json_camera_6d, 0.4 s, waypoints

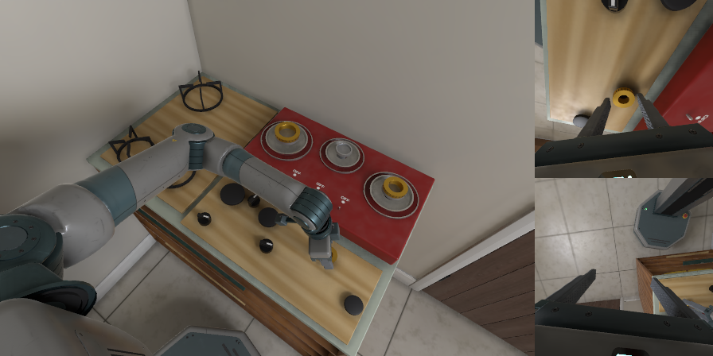R 265 430 352, -1 56 83, -64 -64 43, 128. L 169 209 810, 30 56 77, 9 -82 56, 62. Base. Camera 827, 0 -56 -83
{"right": {"position": [0.265, 0.430, 0.352], "rotation": [-0.771, 0.523, -0.363, -0.637, -0.641, 0.429], "gripper": 0.128}, "left": {"position": [0.169, 0.209, 0.810], "rotation": [-0.950, 0.098, 0.297, 0.090, -0.825, 0.559], "gripper": 0.062}, "base": [0.000, 0.000, 0.000]}

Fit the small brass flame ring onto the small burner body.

{"right": {"position": [0.265, 0.430, 0.352], "rotation": [-0.771, 0.523, -0.363, -0.637, -0.641, 0.428], "gripper": 0.128}, "left": {"position": [0.169, 0.215, 0.818], "rotation": [-0.949, 0.099, 0.299, 0.090, -0.825, 0.558], "gripper": 0.062}, "base": [0.000, 0.000, 0.000]}
